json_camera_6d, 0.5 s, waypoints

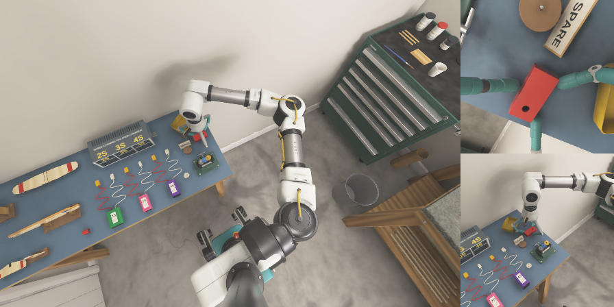R -149 -82 1000, -3 30 95, -45 -85 26, 53, tips 0 -31 168, 30 16 168, -30 16 168. Camera 890, 0 -36 -93
{"arm": {"position": [-0.149, -0.082, 1.000], "rotation": [-0.891, 0.425, -0.160, -0.453, -0.853, 0.258], "gripper": 0.053, "thumb": [0.000, -0.031, 0.168], "index": [0.030, 0.016, 0.168], "middle": [-0.030, 0.016, 0.168]}}

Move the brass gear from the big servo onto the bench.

{"arm": {"position": [-0.149, -0.087, 0.984], "rotation": [-0.891, 0.426, -0.159, -0.453, -0.854, 0.255], "gripper": 0.047, "thumb": [0.000, -0.030, 0.168], "index": [0.026, 0.015, 0.168], "middle": [-0.026, 0.015, 0.168]}}
